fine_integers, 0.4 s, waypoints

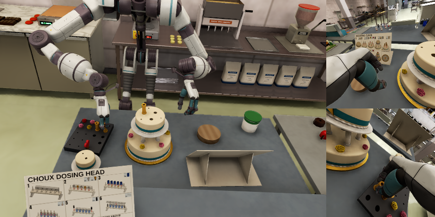R 658 -107 83, -1 0 -100, 98 22 -1, 15, tips 21 38 154, 30 73 155, 5 75 155. L 593 329 191, 24 -26 -94, -76 -65 -1, 37, tips 22 -29 154, 30 -87 155, 6 -87 154. Base. Camera 1684 205 1021, -79 1 -61, -5 100 8
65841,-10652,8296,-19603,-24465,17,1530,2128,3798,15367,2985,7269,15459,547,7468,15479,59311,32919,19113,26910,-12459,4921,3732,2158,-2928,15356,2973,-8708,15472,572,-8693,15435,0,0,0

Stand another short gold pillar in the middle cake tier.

65862,-10617,11189,-19604,-24462,17,56,2224,5022,15038,2978,6566,15268,549,7286,15325,59327,32893,19128,26910,-12459,4921,3725,2167,-2898,15361,2970,-8657,15465,574,-8648,15431,1,-4,2
